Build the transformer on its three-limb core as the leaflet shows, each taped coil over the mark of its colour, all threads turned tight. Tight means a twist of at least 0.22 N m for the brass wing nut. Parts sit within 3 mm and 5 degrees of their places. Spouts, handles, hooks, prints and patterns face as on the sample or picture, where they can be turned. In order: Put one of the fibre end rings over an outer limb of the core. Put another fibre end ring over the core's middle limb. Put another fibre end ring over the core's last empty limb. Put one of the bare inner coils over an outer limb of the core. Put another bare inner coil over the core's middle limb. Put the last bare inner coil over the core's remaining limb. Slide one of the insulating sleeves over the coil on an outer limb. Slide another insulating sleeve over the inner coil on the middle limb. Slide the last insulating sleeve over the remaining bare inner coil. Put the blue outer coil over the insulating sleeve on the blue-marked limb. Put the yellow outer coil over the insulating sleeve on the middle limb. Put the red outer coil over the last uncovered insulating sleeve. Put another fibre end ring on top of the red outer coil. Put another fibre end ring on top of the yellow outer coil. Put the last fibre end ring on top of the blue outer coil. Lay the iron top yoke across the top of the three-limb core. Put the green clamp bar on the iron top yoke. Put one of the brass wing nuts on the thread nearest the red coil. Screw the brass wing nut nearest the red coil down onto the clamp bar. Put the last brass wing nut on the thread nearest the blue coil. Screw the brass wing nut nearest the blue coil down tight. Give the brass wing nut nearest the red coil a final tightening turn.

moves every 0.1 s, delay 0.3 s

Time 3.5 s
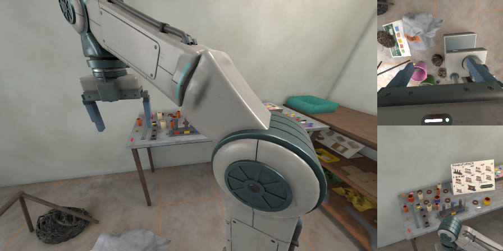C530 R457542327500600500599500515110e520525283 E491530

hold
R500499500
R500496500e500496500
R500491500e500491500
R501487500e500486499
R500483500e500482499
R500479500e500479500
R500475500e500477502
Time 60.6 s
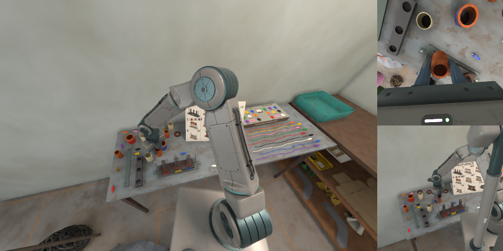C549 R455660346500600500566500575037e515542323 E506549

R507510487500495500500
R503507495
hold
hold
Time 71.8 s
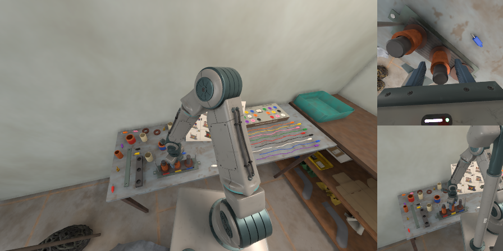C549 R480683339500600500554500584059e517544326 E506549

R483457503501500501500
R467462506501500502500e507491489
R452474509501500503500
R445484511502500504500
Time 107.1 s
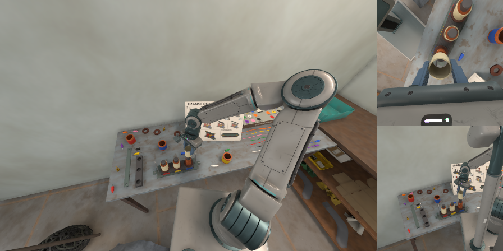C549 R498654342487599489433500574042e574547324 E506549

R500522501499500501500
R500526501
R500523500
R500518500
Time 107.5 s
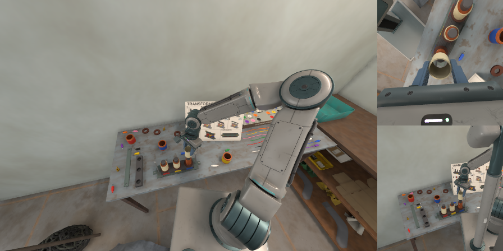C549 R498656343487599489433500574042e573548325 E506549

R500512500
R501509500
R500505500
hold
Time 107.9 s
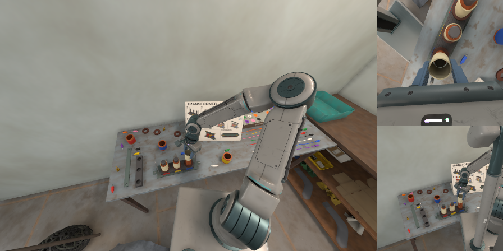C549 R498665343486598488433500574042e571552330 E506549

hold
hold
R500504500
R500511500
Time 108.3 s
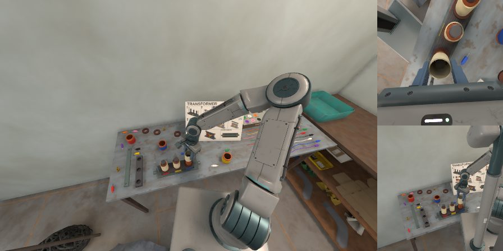C549 R498668343486598488433500574042e570553332 E506549

R500520500
R500526500
R500526500
R500523500e494513513
R501517500
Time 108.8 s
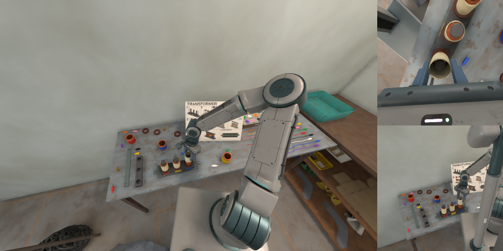C549 R498672343486598488433500574042e569555334 E506549

R501511500
R500505500
hold
hold
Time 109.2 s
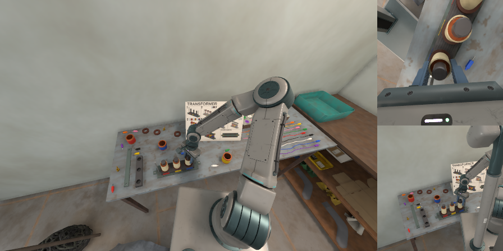C549 R498682343486598488433500574042e566561339 E506549

R500501500500500500536
hold
R500500500
hold
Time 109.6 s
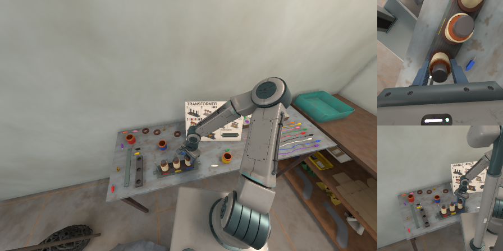C549 R498683343487598488433500574042e565561340 E506549

R500498500
R500493500
R500485501
R498471502500501500500
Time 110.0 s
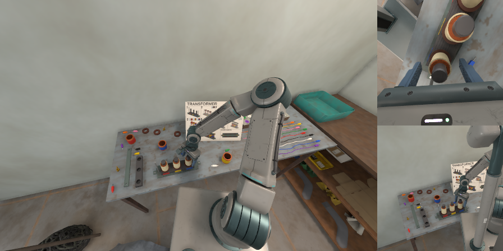C549 R498683343487598488433500574078e565561340 E506549

R493461505501503499500
R483462513503508497500
R472470521504513495500
R464483527504517494500e462491505
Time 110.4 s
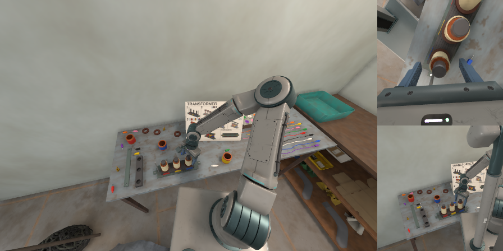C549 R497677343487598488433500574078e567558337 E506549

R463494528504518494500e457500511
R464504528504518493500e453507515
R463510528504518493500
R463517528503518493500
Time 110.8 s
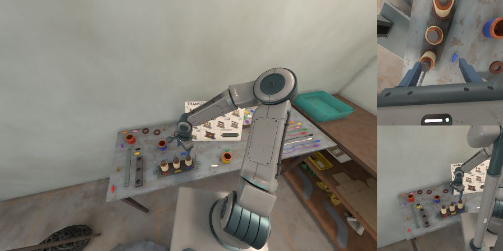C549 R488665351491599494446500584078e558550334 E506549

R464521528503518493500
R464524528502518492500
R464524527502518492500
R466523525502517493500
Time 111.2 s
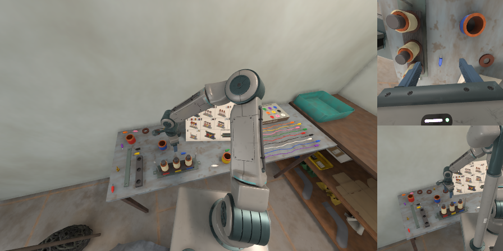C549 R474668362500600500468500595078e539555340 E506549

R470520522502515494500
R478514516501511495500
R485509511500507497500
R493504506500504498500
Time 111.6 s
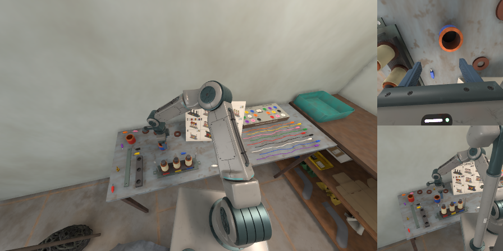C549 R460678373512599500493501600078e519568346 E506549

hold
hold
hold
hold
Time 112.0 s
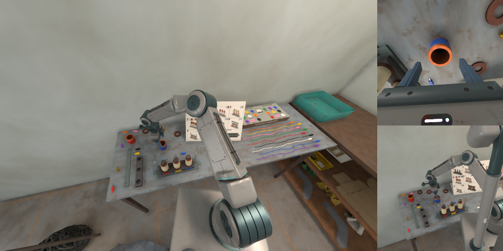C549 R453682378517599499504500600078e510576348 E506549

hold
R500500500500501501500
R500500500500504501500e503502502
R501502500500508500500e501503502
R500504500500511500500
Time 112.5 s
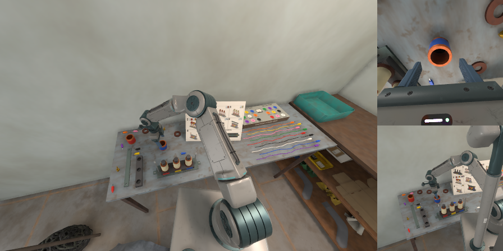C549 R452682378517598499505500600078e509576348 E506549

R500507500500514500500
R500511499500515500500
R501518500500511500500
R500524500500506500500
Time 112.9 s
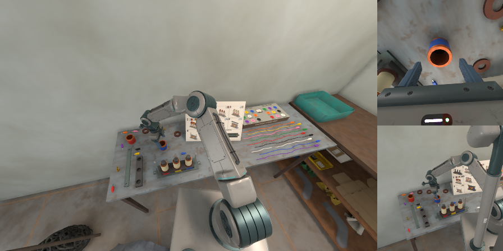C549 R452684378517599497516500599078e510577348 E506549

R500522500
R500516500
R500508500
hold
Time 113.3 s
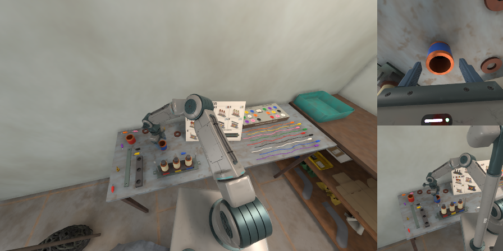C549 R452691378516599495530500596078e508581349 E506549

hold
hold
R500500500500500500472
hold
hold
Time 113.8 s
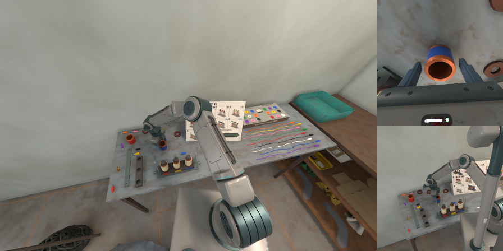C549 R453694378516599495530500595078e507584350 E506549

hold
R501496499
R502489499500501500500
R506478496500502500490
R513468490500502500500e518471494
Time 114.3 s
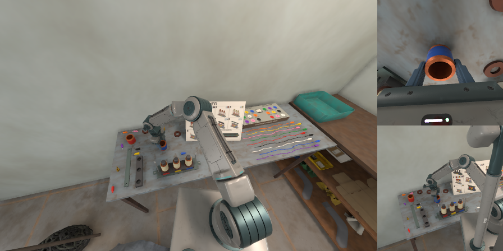C549 R452694378516599495530500595058e507584350 E506549

R523462482500503500500e526462491
R532461477500505500500
R537463473500506500500
R539465471500506500500
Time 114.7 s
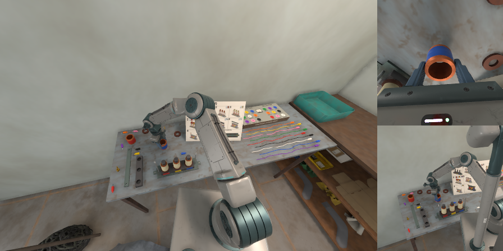C549 R455687376516599495532500595058e510578348 E506549

R539466471500506500500
R539466471499507500500
R540467471499507499500
R541469470499507499500e530464467
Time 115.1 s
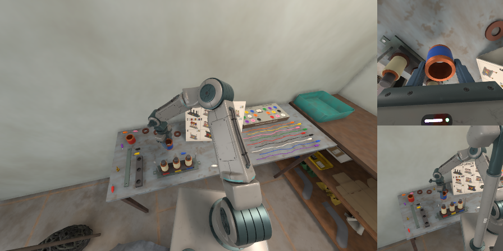C549 R468673366515599494538500592058e522560341 E506549

R541475469500506499500e528467466
R540482470500506500500
R534489475500505500500
R524494482499504500500
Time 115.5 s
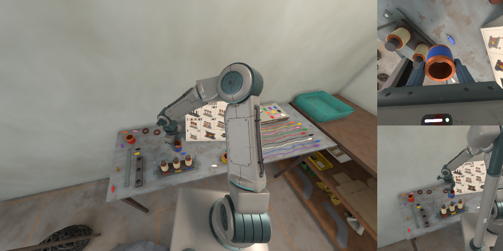C549 R484660354515599492547500588058e534544329 E506549

R514497490499503500500
R506498496
hold
hold
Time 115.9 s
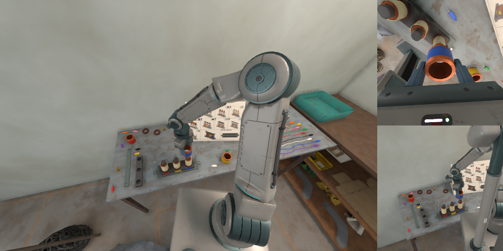C549 R497655344514599492553500585058e542534318 E506549

hold
R500506500
R500514500
R499523500
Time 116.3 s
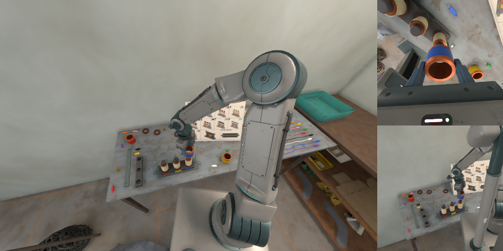C549 R499655343514599491554500584058e543534316 E506549

R499527500500500501500
R500525500
R500519500
R500512500
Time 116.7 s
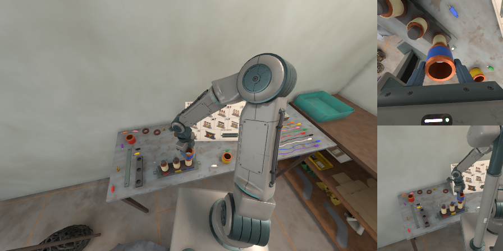C549 R499662343514599491554500584058e541536320 E506549

R500508500
R500504500
hold
R500499500
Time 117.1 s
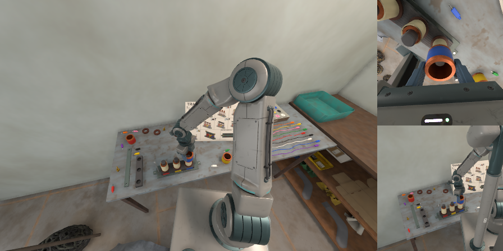C549 R499669343513599491554501584058e539541326 E506549

hold
hold
R500503500
R500509500
R500518500
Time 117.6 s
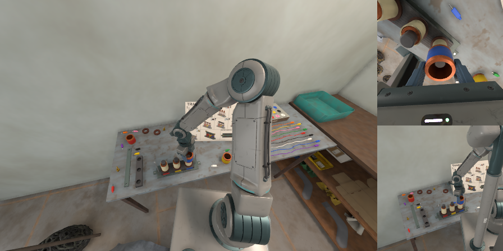C549 R499670343513599491554501584058e538541327 E506549

R500524500
R500524499e492516516
R500520499e493514513
R501514500e495510509
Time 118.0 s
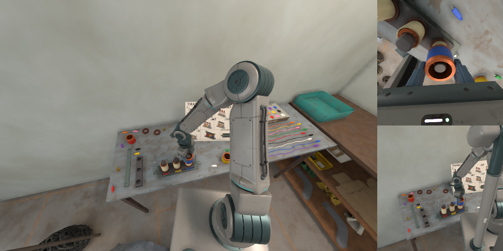C549 R499676343513599491554501584058e537544329 E506549

R500510500e495507505
Re498504503
hold
R501500500
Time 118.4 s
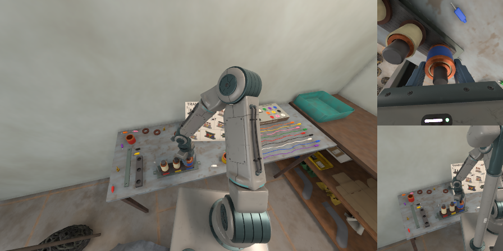C549 R499684343513599491554501584058e534549335 E506549

hold
hold
R500499500
hold
hold
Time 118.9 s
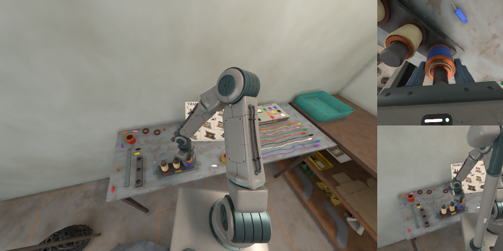C549 R499684343513599491554500584058e533550336 E506549

hold
R500500500500500500521
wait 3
R500497500
R501492500
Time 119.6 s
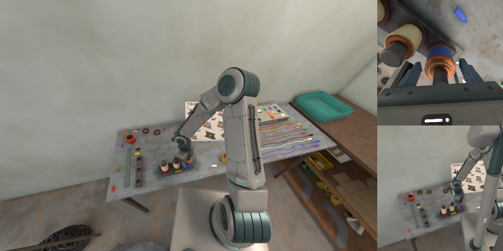C549 R499684343513599491554500584079e533550336 E506549

R501482499501500500500
R501468499
R501456500
R505449501500501500500
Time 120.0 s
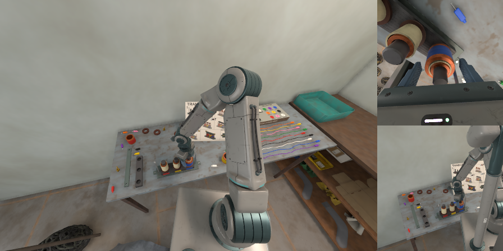C549 R499682343513599491554500584079e534549335 E506549

R514453501499505500500
R531466503499511500500
R546483506499516499500e527486476
R555498508500519499500e527494485
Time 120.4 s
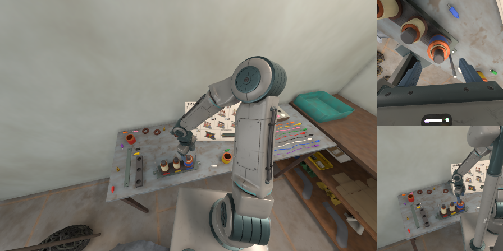C549 R500665343513599492555500584079e540539324 E506549

R555508508500519500500
R553517508500519500500
R551523507500518500500
R549528507500517500500
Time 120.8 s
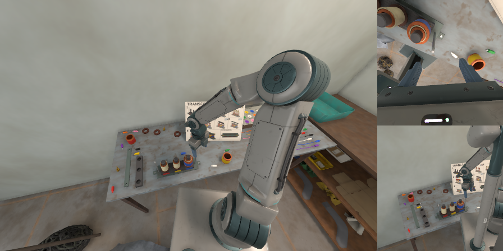C549 R518659345511599489572500569079e550533313 E506549

R548528507500517500500
R548528507500517499500
R547528507500517499500
R544526507500515500500
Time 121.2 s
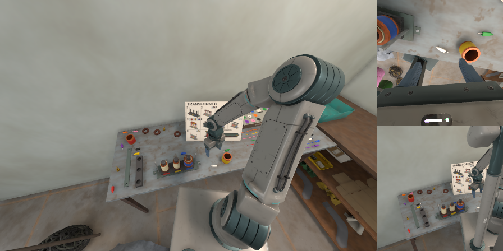C549 R538668348508599486587500550079e559535315 E506549

R538522506500513500500
R528515504500510500500
R516509502500506499500
R507504502
